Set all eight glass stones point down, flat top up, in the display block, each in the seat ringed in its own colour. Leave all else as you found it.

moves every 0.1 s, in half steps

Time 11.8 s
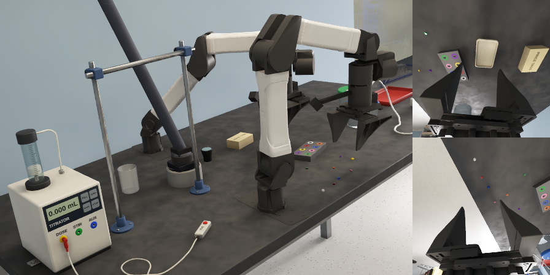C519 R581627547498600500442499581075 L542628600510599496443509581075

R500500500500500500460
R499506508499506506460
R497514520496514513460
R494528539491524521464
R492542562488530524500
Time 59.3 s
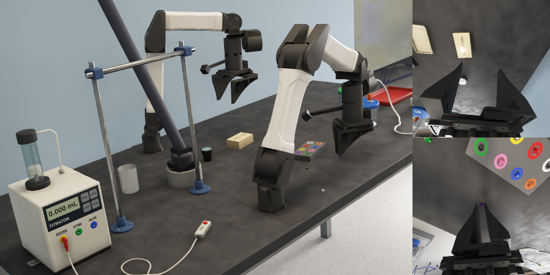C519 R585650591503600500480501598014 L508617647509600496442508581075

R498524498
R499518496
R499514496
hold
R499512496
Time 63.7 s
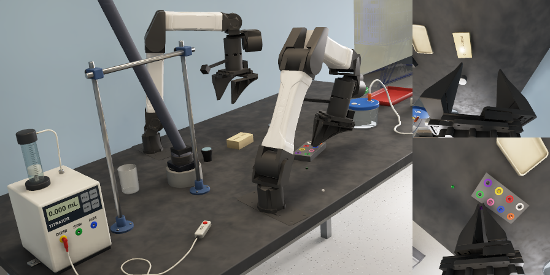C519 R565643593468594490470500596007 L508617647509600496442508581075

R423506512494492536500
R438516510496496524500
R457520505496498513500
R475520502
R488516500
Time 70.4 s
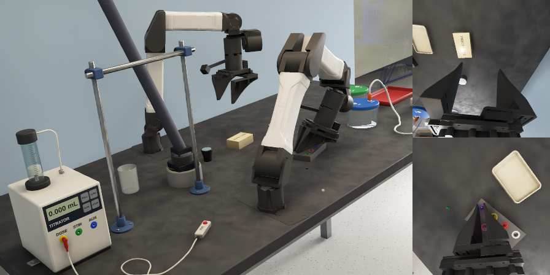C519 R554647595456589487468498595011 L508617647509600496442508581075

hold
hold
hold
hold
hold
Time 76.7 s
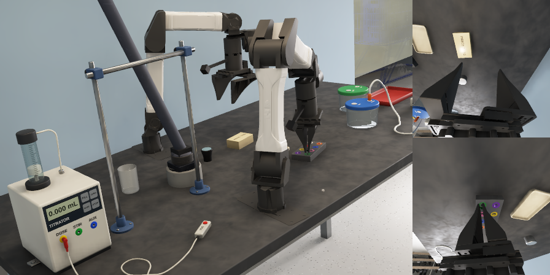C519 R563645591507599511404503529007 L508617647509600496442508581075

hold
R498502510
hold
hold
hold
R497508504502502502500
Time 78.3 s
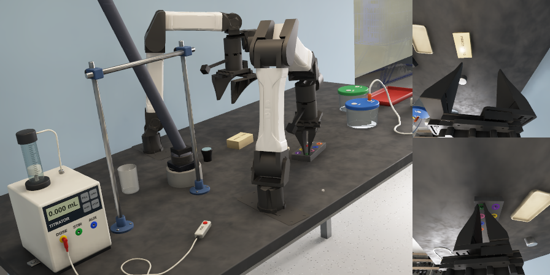C519 R562647592506599512404502529011 L508617647509600496442508581075

hold
hold
hold
hold
hold
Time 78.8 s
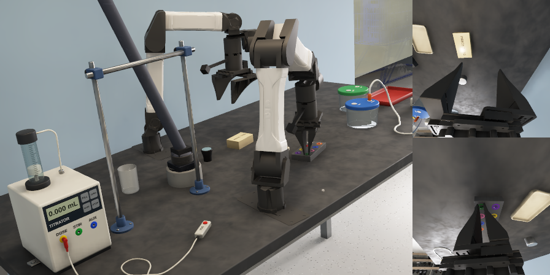C519 R562647592506599512404502529011 L508617647509600496442508581075

hold
hold
hold
hold
hold
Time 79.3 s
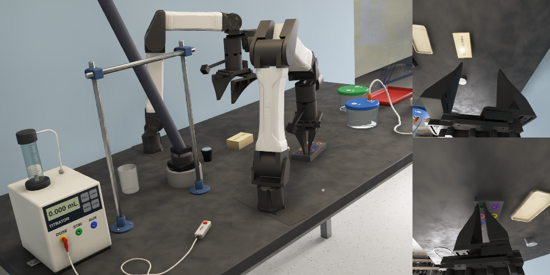C519 R562647592506599512404502529011 L508617647509600496442508581075

hold
hold
hold
hold
hold
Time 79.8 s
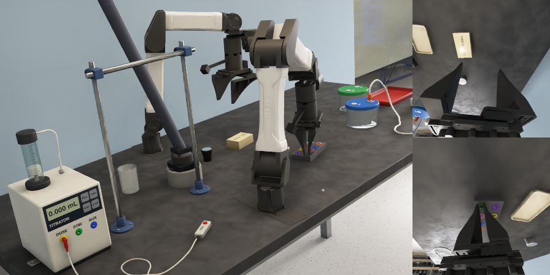C519 R562647592506599512404502529011 L508617647509600496442508581075

hold
hold
hold
hold
hold
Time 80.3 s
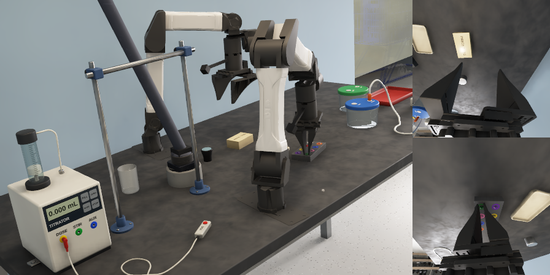C519 R562647592506599512404502529011 L508617647509600496442508581075

hold
hold
hold
hold
hold
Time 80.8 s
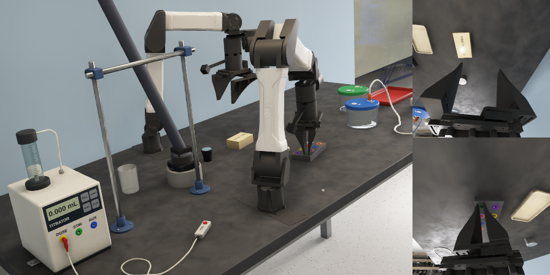C519 R562647592506599512404502529011 L508617647509600496442508581075

hold
hold
hold
hold
hold
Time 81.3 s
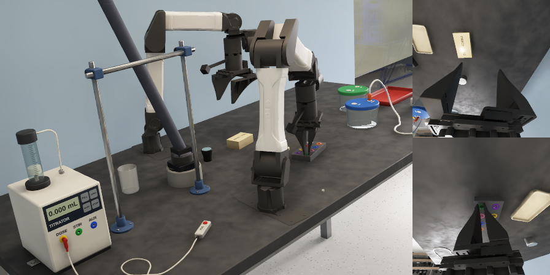C519 R562647592506599512404502529011 L508617647509600496442508581075

hold
hold
hold
hold
hold
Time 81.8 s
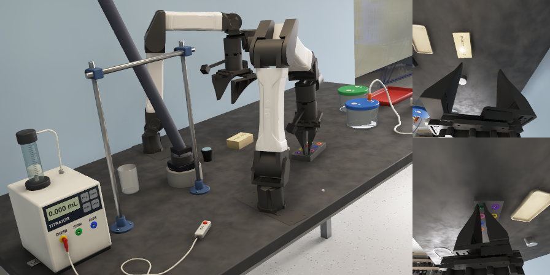C519 R562647592506599512404502529011 L508617647509600496442508581075

hold
hold
hold
hold
hold
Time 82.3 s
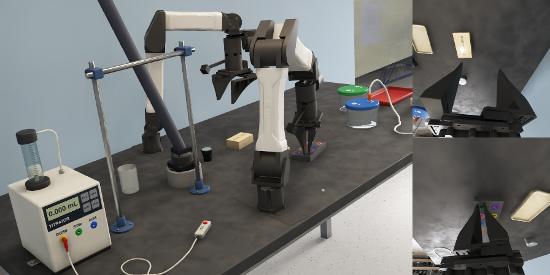C519 R562647592506599512404502529011 L508617647509600496442508581075

hold
hold
hold
hold
hold
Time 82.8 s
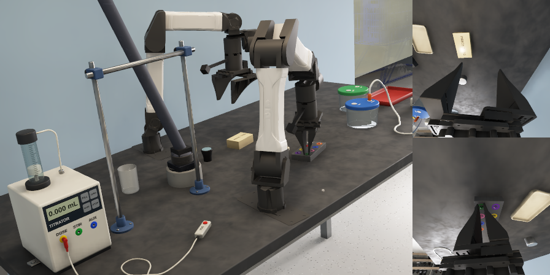C519 R562647592506599512404502529011 L508617647509600496442508581075

hold
hold
hold
hold
hold
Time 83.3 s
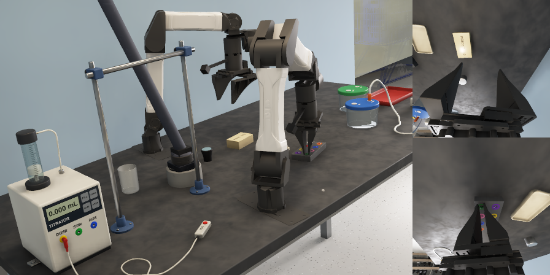C519 R562647592506599512404502529011 L508617647509600496442508581075

hold
hold
hold
hold
hold
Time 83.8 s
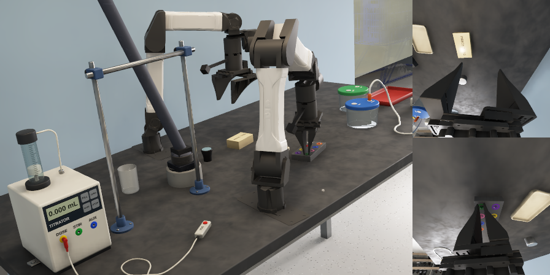C519 R562647592506599512404502529011 L508617647509600496442508581075

hold
hold
hold
hold
hold
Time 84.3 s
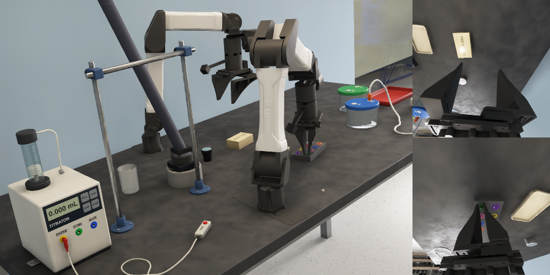C519 R562647592506599512404502529011 L508617647509600496442508581075

hold
hold
hold
hold
hold
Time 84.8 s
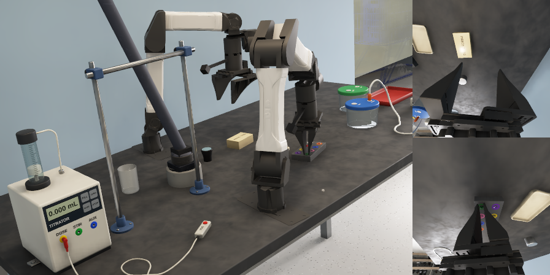C519 R562647592506599512404502529011 L508617647509600496442508581075

hold
hold
hold
hold
R496494487498500502504
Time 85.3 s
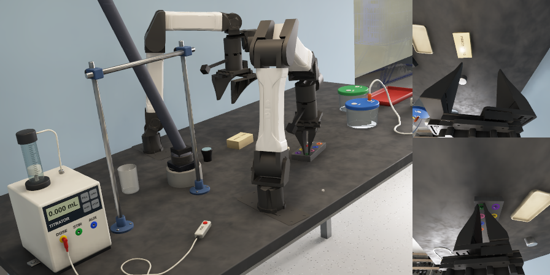C519 R563647592506599512404502529011 L508617647509600496442508581075

R499480471
R501474443498502502500
R509476418497504504500
R518484391495506503500
R522492376493506503500
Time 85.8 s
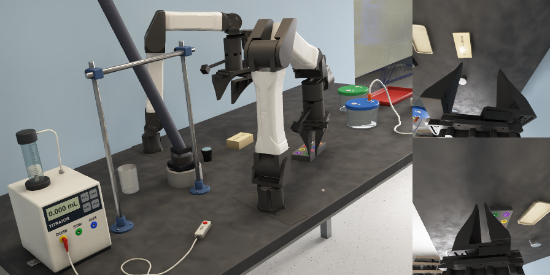C519 R566643574505600509406502533015 L508617647509600496442508581075

R518500365489506504500
R510506366489504504500
R495512369489504504500
R482516377491506503500
R477520403493504503500
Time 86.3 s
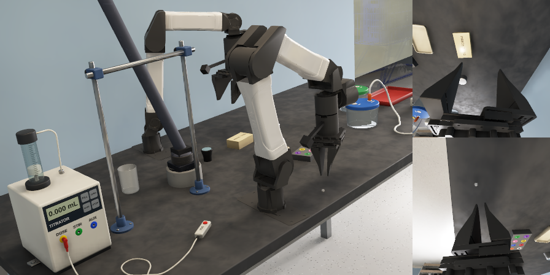C519 R566645544503600501407503538015 L508617647509600496442508581075

R477526429496502501500
R483524457
R489520478
R497510491
hold
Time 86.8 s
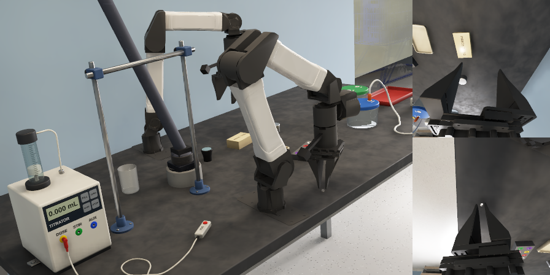C519 R563649536502600499408502538015 L508617647509600496442508581075

hold
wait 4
R499510496498502500500
R497518495496506501500
R497518495
R497512495
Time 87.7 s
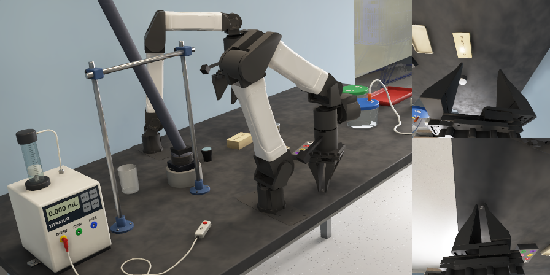C519 R563651536502600498408502540015 L508617647509600496442508581075

R496508497
R496508497
hold
R498506498
R498508498
hold
R498506498
R498504498500500500500
R500502498
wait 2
R500502500500500500493
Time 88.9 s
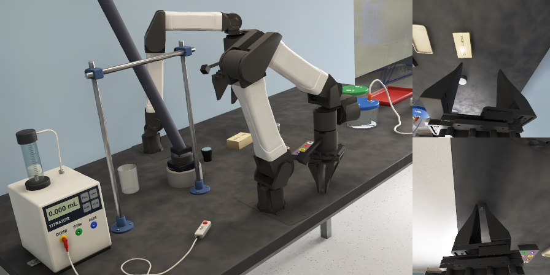C519 R563652536502600498408502540012 L508617647509600496442508581075

hold
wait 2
R500502498500500500497
hold
hold
R503488505
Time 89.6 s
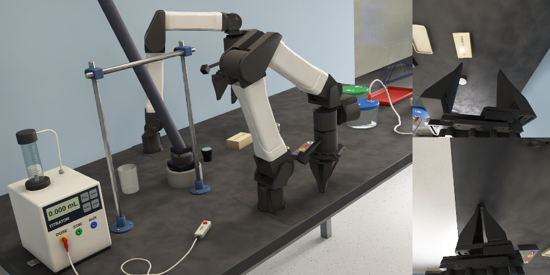C519 R563652536502600498409502540007 L508617647509600496442508581075

R508474513500502502500
R518464541501516506500
R526462573502530512500
R528470602501546518500
R523478617500558522500
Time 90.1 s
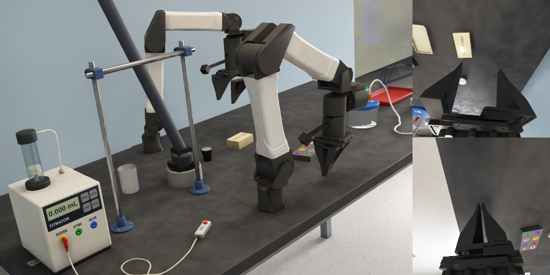C519 R567645548493600499418495556007 L508617647509600496442508581075

R512486626498564526500
R505490632493566527500
R496494633489566529500
R490498632487564528500
R488500634485564530500
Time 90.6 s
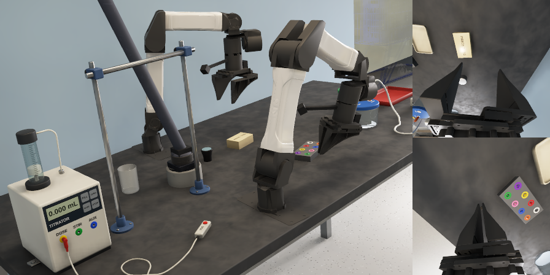C519 R569642580473596504462486591007 L508617647509600496442508581075

R488502634483562530500
R487506630481558527500
R485508617482548525500
R488510597485534520500
R492514574490522513500
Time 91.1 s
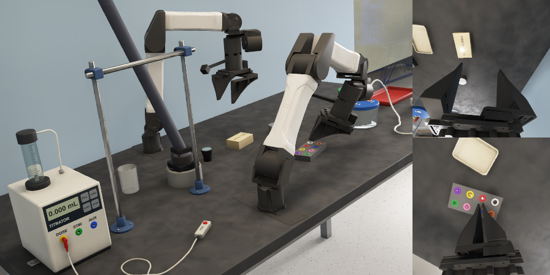C519 R567643609457590507506495600007 L508617647509600496442508581075

R494516548
R497516530499504504500
hold
hold
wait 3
R498512502
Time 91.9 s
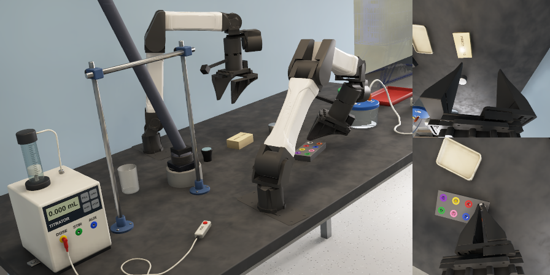C519 R566645615455589508511497599007 L508617647509600496442508581075

R496518497497500504500
R494520497497500506500
R494516497
hold
hold
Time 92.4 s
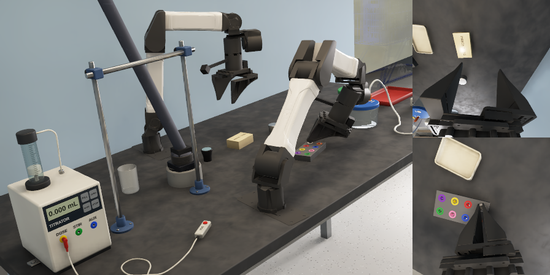C519 R566647615454589508511497599007 L508617647509600496442508581075

R496510497500500502505
hold
hold
hold
R496510497498500502500
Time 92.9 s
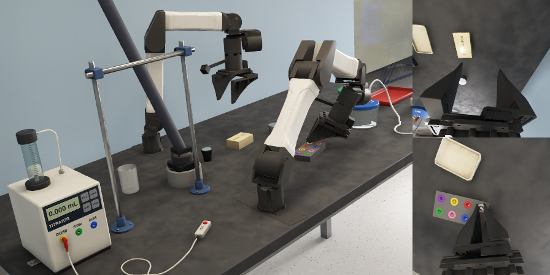C519 R566647615454588508511497599011 L508617647509600496442508581075

hold
hold
hold
R502488498500500500500
R504468499503498496540
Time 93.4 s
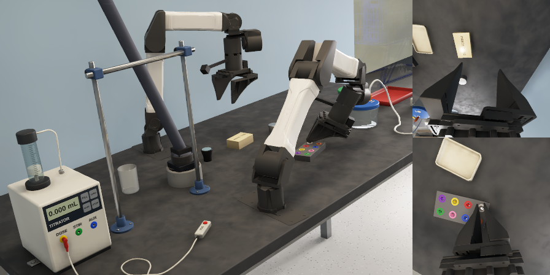C519 R566646615454588508511497599012 L508617647509600496442508581075

R504450501507488485540
R508438499511476469540
R512432498515466456540
R513436494516458450524
R515446492513454447500
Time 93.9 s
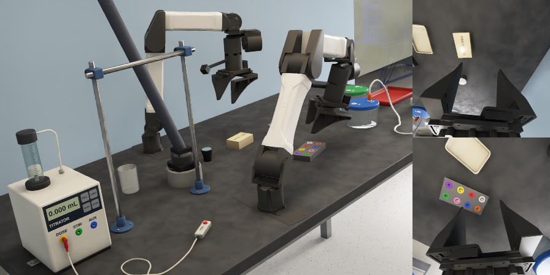C519 R568634614479597507485490598075 L508617647509600496442508581075

R514458490508456449500
R510472489505464458500
R506480491501474470500
R503486494501482480500
R502488498502490488500
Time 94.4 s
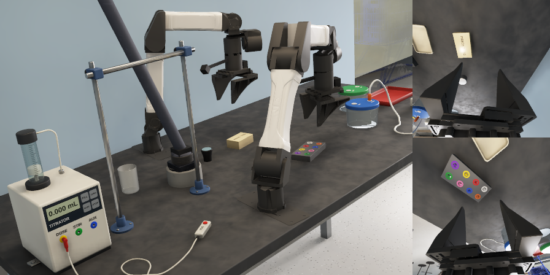C519 R571630612504600507460496592075 L508617647509600496442508581075

hold
hold
hold
hold
hold
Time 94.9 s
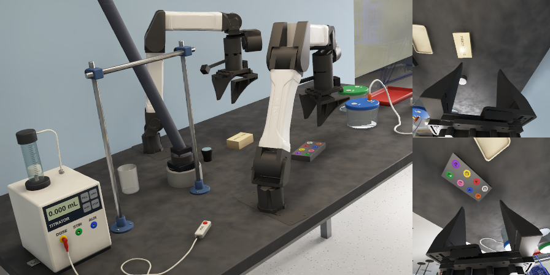C519 R571630612505600506460496592075 L508617647509600496442508581075

hold
hold
hold
hold
hold
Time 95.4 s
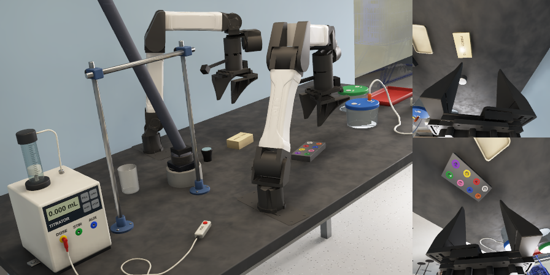C519 R571630612505600506460496592075 L508617647509600496442508581075

done
